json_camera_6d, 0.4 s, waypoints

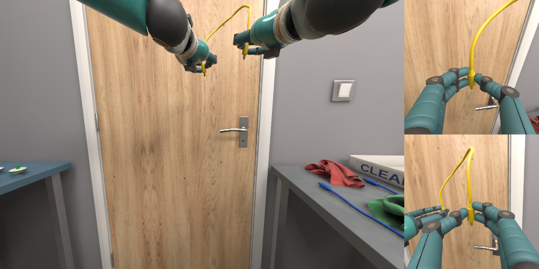R 124 -240 372, -16 -35 92, 98 0 17, 7, tips 0 -14 144, 12 8 146, -12 11 145. L 3 -232 464, 27 -16 95, 96 0 -28, 7, tips 0 12 144, 12 -11 146, -12 -12 147. Base. Camera 240, 0 -99 -14
{"right": {"position": [0.124, -0.240, 0.372], "rotation": [0.063, -0.937, -0.344, 0.985, 0.002, 0.175], "gripper": 0.007, "thumb": [0.000, -0.014, 0.144], "index": [0.012, 0.008, 0.146], "middle": [-0.012, 0.011, 0.145]}, "left": {"position": [0.003, -0.232, 0.464], "rotation": [-0.045, -0.988, -0.149, 0.961, -0.003, -0.276], "gripper": 0.007, "thumb": [0.000, 0.012, 0.144], "index": [0.012, -0.011, 0.146], "middle": [-0.012, -0.012, 0.147]}, "base": [0.000, 0.000, 0.000]}

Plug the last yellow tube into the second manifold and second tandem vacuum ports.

{"right": {"position": [0.122, -0.241, 0.369], "rotation": [0.062, -0.936, -0.346, 0.985, 0.001, 0.174], "gripper": 0.000, "thumb": [0.000, 0.004, 0.136], "index": [0.012, -0.008, 0.139], "middle": [-0.012, 0.000, 0.140]}, "left": {"position": [0.002, -0.233, 0.461], "rotation": [-0.047, -0.987, -0.152, 0.961, -0.003, -0.277], "gripper": 0.000, "thumb": [0.000, -0.015, 0.129], "index": [0.012, 0.010, 0.136], "middle": [-0.012, 0.011, 0.135]}, "base": [-0.036, 0.006, 0.017]}
